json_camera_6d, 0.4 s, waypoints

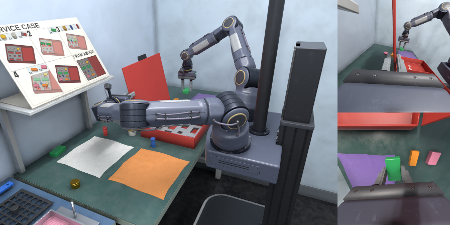R 119 -153 1619, 3 91 42, -94 -13 33, 39. L -188 -91 1231, 43 -39 81, 89 6 -45, 15. Base. Camera 657, -3 -91 -42
{"right": {"position": [0.119, -0.153, 1.619], "rotation": [-0.353, 0.400, -0.846, -0.935, -0.125, 0.331], "gripper": 0.039}, "left": {"position": [-0.188, -0.091, 1.231], "rotation": [-0.125, -0.919, -0.374, 0.893, 0.059, -0.445], "gripper": 0.015}, "base": [0.000, 0.000, 0.000]}

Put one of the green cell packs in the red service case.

{"right": {"position": [0.119, -0.153, 1.619], "rotation": [-0.353, 0.400, -0.846, -0.935, -0.125, 0.331], "gripper": 0.037}, "left": {"position": [-0.193, -0.090, 1.234], "rotation": [-0.149, -0.920, -0.361, 0.889, 0.035, -0.457], "gripper": 0.015}, "base": [0.000, 0.000, 0.000]}
